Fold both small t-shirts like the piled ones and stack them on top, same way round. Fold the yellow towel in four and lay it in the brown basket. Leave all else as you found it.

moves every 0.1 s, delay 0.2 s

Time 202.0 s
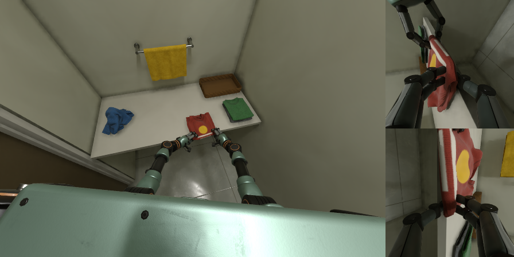C557 R538695367465547581482412543012t500486645i512517646m488514647e555629250 L503695359569544557466590472010t500513646i512487647m488486647e451629257 E505557

Rt500505500i500495500m500493499 Lt500494499i500506499m500506499
Rt500506500i500494500m500492499 Lt500493499i500507499m500507499
Rt500502499i500494499m500491498 Lt500498499i500508499m500508499
Ri500493499m500496498 Lt500496498i500504498m500504498
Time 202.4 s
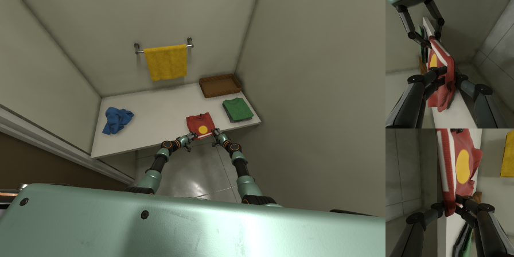C557 R538695367465547581482412543007t500489647i512514647m488512648e555629250 L503695359569544557466590472005t500511647i512489648m488488648e451629258 E505557

Ri500492499 Lt500484493i500513494m500513494
Ri500492499 Lt500472485i500521489m500521489
Ri500492499 Lt500466479i500527485m500527485
Rt500508497i500493497m500493498
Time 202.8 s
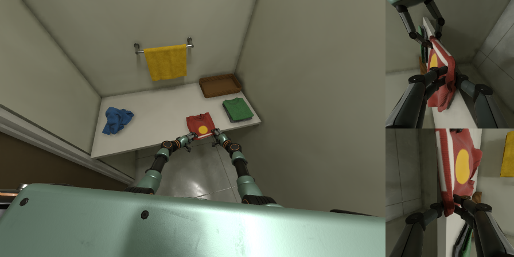C557 R538695367465547581482412543007t500487647i512511648m488511648e555629250 L503695359569544557466590472003t500510646i512490648m488490648e451629258 E505557

Rt500520490i500484492m500484493 Lm500527486
Rt500530483i500476487m500476488
Rt500532480i500474485m500475486
hold
